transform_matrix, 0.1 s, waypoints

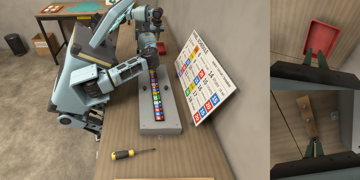R 440 128 893, 0 1 -100, -25 -97 -1, 8. L 607 308 975, 0 1 -100, 99 -14 0, 20. Base. Camera 160 -884 1565, 15 72 -68, 97 -23 -2
right matrix: 0.968 -0.250 -0.004 0.440 -0.250 -0.968 0.011 0.128 -0.007 -0.010 -1.000 0.893; gripper: 0.008
left matrix: 0.141 0.990 -0.003 0.607 0.990 -0.141 0.009 0.308 0.009 -0.004 -1.000 0.975; gripper: 0.020
base: 0.000 0.000 0.000

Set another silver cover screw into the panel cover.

right matrix: 0.983 -0.181 -0.005 0.440 -0.181 -0.983 0.011 0.113 -0.007 -0.010 -1.000 0.940; gripper: 0.000
left matrix: 0.142 0.990 -0.003 0.605 0.990 -0.142 0.007 0.299 0.007 -0.004 -1.000 0.979
